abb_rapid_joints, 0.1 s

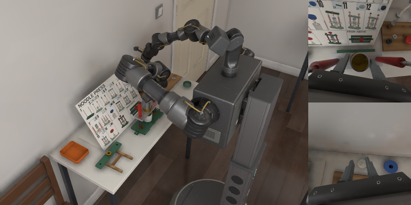R joints 92 28 -124 61 -31 5 -65, 763 -308 103, 50 16 -85, 29 -96 0, 33. L joints 105 -5 -116 110 -63 -21 10, 490 -23 154, 43 -11 -90, -25 -97 0, 60. Torso joints 744. Base. Camera -260 1092 1322, 40 -64 -66, -85 -53 -1
T_ROB_R: MoveAbsJ [92.1,28.4,-124.3,60.8,-31.2,5.1,-64.8], vmax, fine, tool0;
T_ROB_R: g_MoveTo 32.9;
T_ROB_L: MoveAbsJ [105.2,-5.4,-116.2,110.3,-63.3,-20.7,10.0], vmax, fine, tool0;
T_ROB_L: g_MoveTo 59.9;
Set_torso [743.6];
Set_base [0.0,0.0,0.0];

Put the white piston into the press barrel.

T_ROB_R: MoveAbsJ [89.9,27.9,-124.3,59.4,-29.6,4.7,-65.3], vmax, fine, tool0;
T_ROB_L: MoveAbsJ [106.4,-5.2,-115.4,112.0,-64.1,-20.1,11.4], vmax, fine, tool0;
